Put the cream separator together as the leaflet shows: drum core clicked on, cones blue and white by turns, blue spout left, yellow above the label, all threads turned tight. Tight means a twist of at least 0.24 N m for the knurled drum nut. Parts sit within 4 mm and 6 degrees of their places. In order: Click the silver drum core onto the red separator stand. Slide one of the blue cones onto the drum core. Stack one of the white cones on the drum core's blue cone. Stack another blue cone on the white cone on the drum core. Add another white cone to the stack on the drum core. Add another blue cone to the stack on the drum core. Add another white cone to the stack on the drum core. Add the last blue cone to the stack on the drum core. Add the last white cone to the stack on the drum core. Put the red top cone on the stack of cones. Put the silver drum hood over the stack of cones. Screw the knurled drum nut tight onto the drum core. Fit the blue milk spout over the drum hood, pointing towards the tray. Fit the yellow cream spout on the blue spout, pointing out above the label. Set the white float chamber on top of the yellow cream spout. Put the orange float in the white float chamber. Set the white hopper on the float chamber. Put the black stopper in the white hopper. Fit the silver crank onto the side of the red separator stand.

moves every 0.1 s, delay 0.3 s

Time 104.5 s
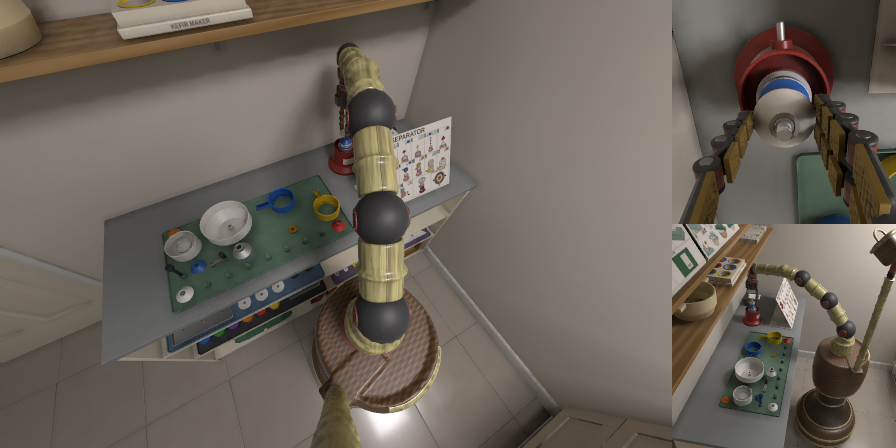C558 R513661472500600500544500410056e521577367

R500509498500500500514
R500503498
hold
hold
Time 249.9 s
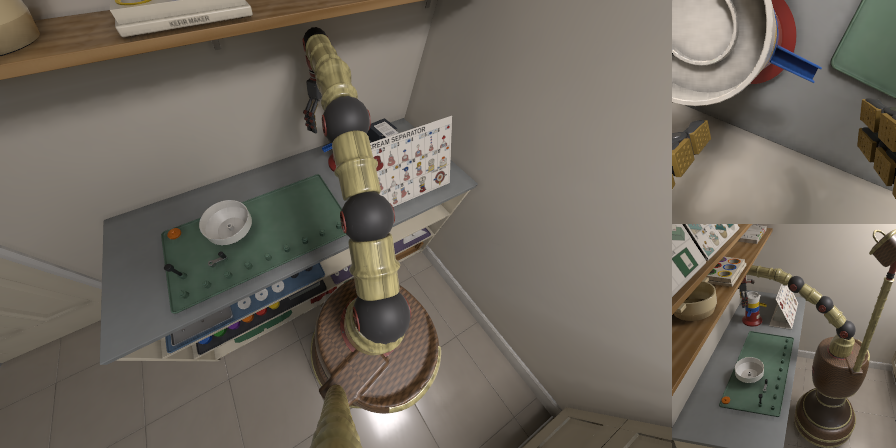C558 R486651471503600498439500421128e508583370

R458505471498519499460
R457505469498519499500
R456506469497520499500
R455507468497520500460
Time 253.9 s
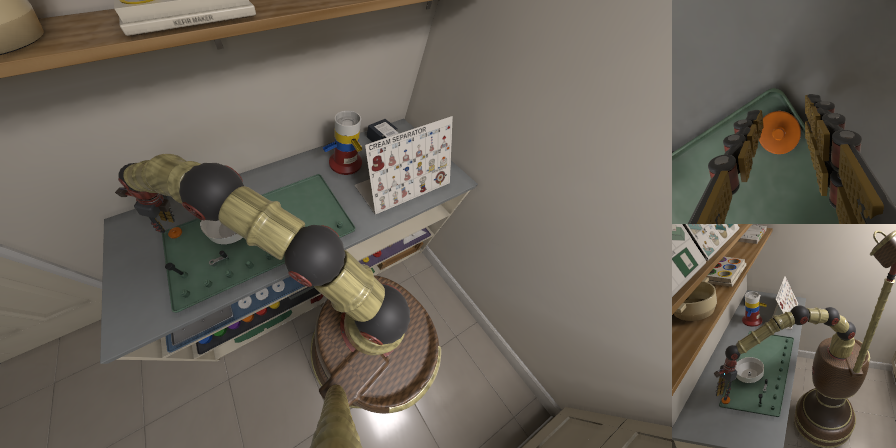C558 R334690372466594502507500600040e445586323

R503497501
hold
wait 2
R505502496
R508506493501500499495
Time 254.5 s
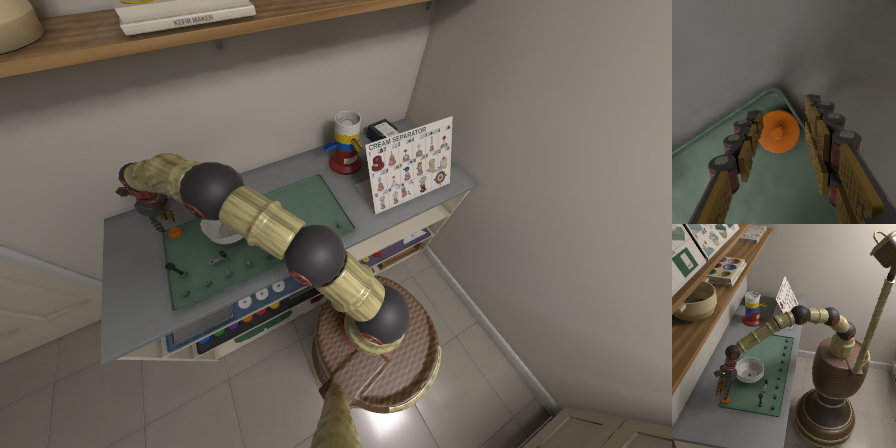C558 R334690372466594502507500600040e445586324

R509511493
R506513496500500500500
R503513498
R502510499
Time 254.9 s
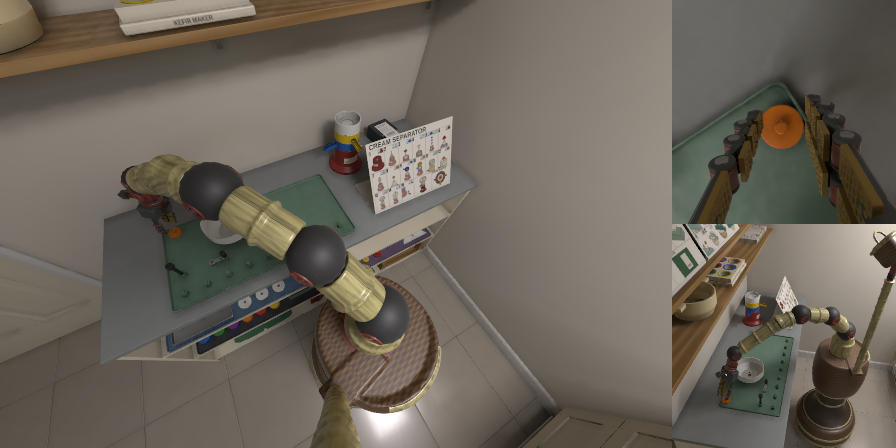C558 R336692370466594503507499600040e446585323

R502505500
R502500500
hold
R501499499500500500465
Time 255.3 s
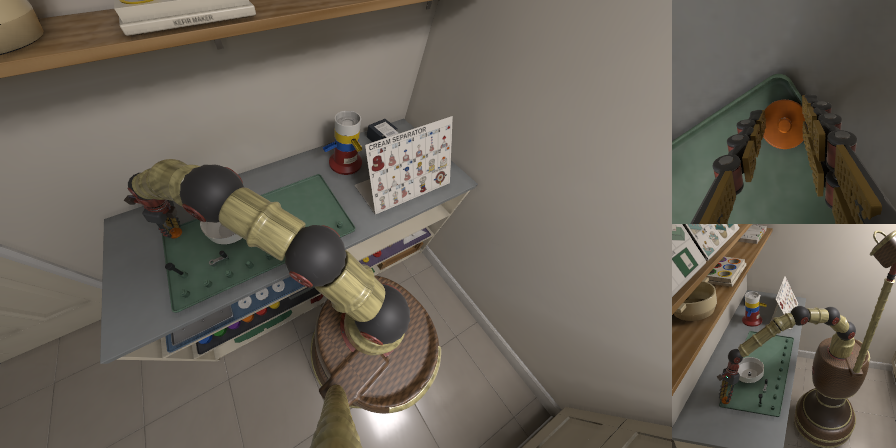C558 R337697370466594503507500600035e445587323

hold
R502499499
hold
hold
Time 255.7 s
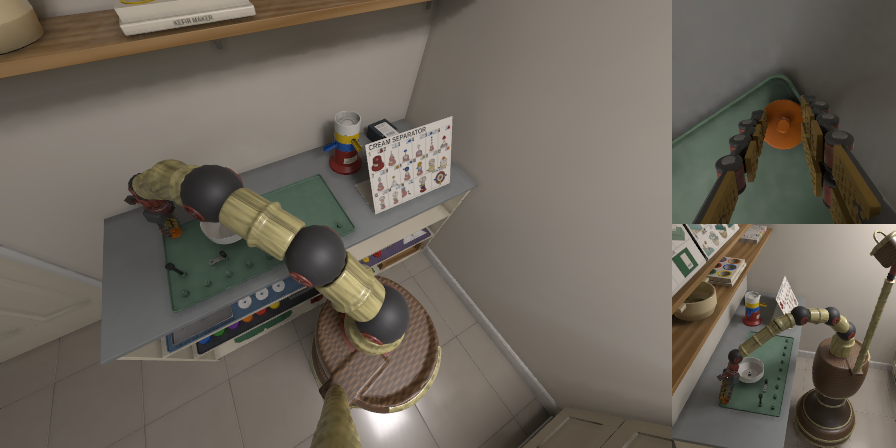C558 R337697370466594503507499600029e445587323

hold
hold
hold
hold
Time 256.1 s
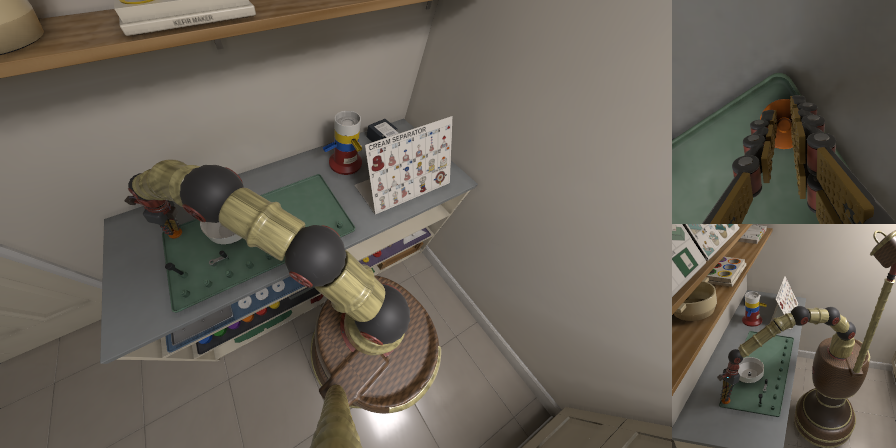C558 R337697370466594503507500600013e445587323

hold
R502489500
R504479501500501500500
R511464505500503500500
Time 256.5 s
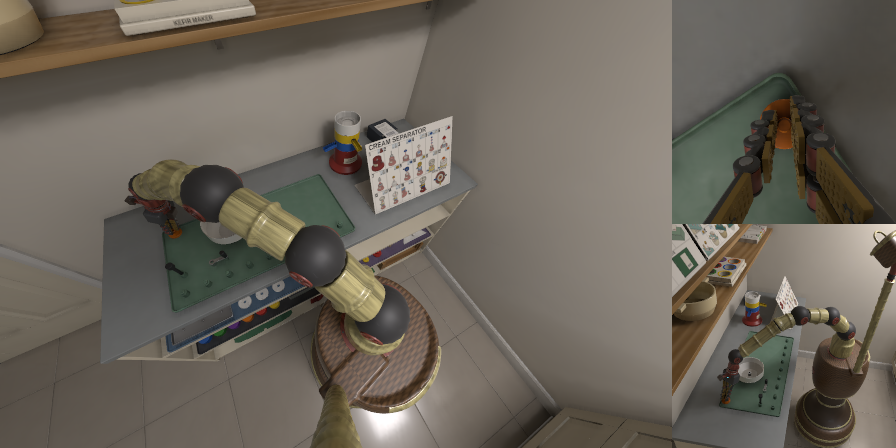C558 R337697370466594503507500600012e445587323

R521456508500505500500
R531454512500506500500
R539459514500506500500
R544465516500506500500
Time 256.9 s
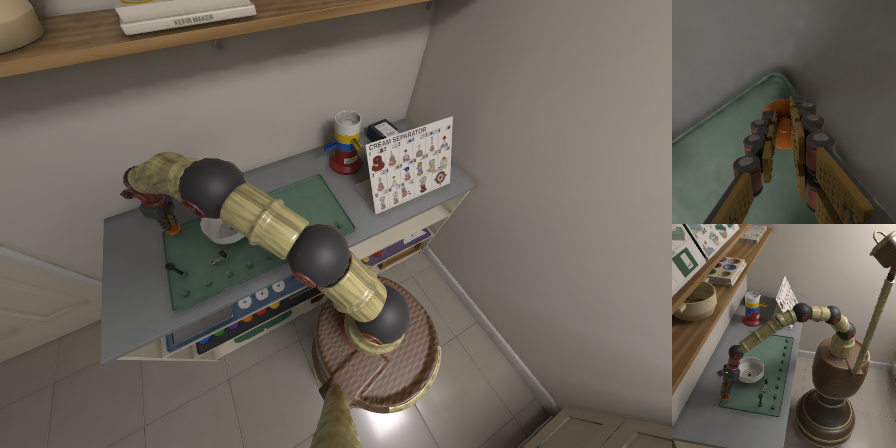C558 R340688371466594504510499600012e448582322

R547468516499506499500
R550472515499506499500
R551474515500505499500
R551476515500505499500
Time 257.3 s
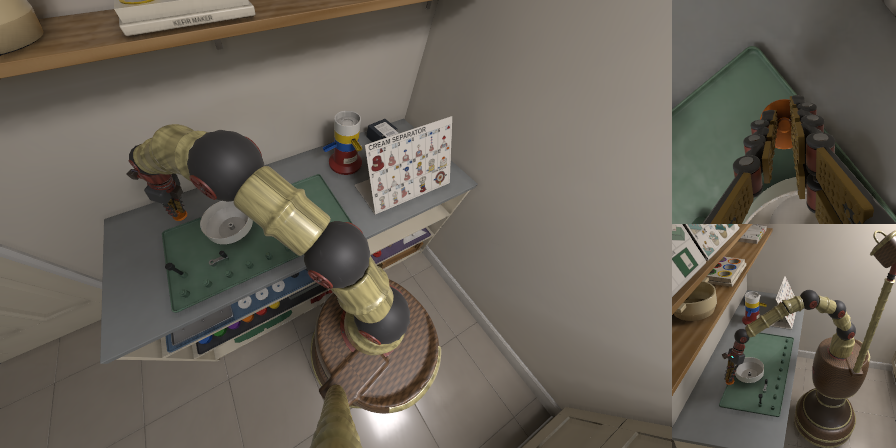C558 R355672377466594507518499598012e460567320

R552477515500505499500
R553479516499505499500
R553480516500505499500
R553481516500505499500
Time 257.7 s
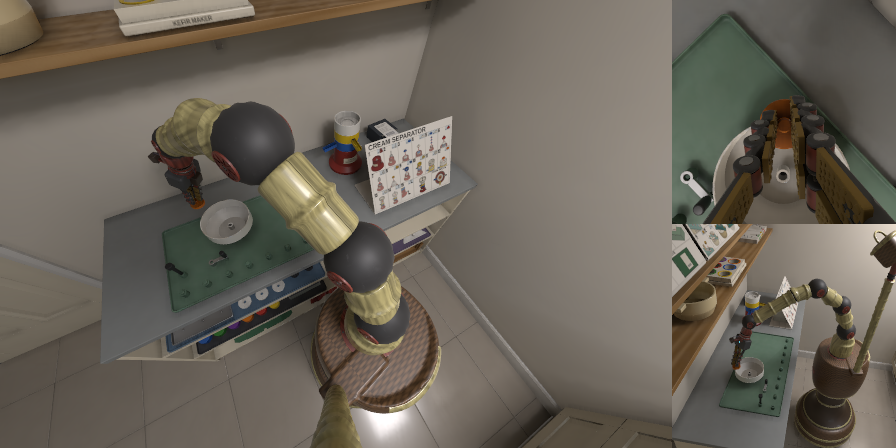C558 R376662383466594509526500597012e474556318

R553482516500505499500
R554483516499505499500
R554484517499505499500
R554485518500505499500
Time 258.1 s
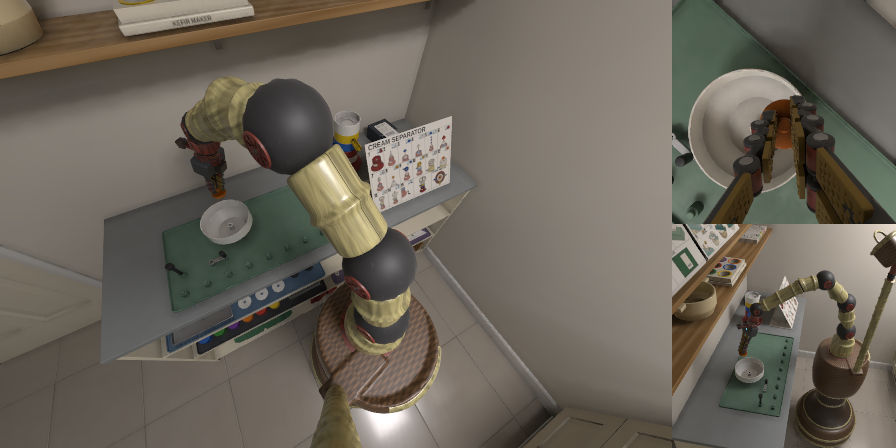C558 R397655389467594512533500595012e488547315

R554485518500505499500
R554485519500505499500
R553485520500505499500
R553487522500505499500
